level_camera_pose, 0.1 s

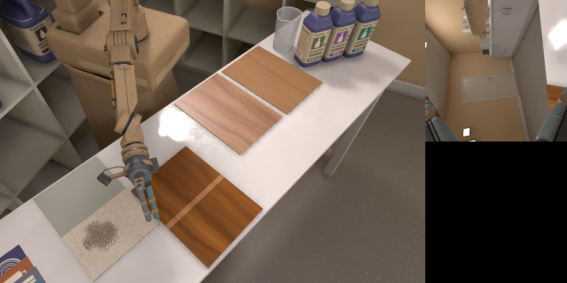R -131 616 266, 31 13 -94, -4 99 12, 106, tips 0 -93 100, 10 92 103, -10 92 103. Camera 1650, 0 81 59, 100 0 0
R467654317531513406496599512106t500500500i500500500m500500500

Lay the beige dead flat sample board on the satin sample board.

R467654317531512406496599512106i500502499m500502499
